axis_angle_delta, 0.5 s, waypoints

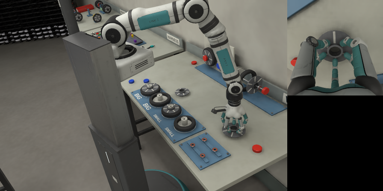R 400 -374 30, 0 0 -100, 100 -3 0, 55, tips 0 -35 146, 33 -10 147, 21 29 146, -21 29 146, -34 -11 147. Base. Camera -506 -1010 957, 46 72 -53, 77 -61 -17

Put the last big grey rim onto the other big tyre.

position: 0.0 0.0 -0.2; gripper: 2.7; thumb: 0.0 1.1 -0.2; index: -1.3 0.4 -0.3; middle: -0.7 -1.0 -0.2; ring: 0.7 -0.9 -0.2; little: 1.2 0.4 -0.2
base: 0.0 0.0 0.0
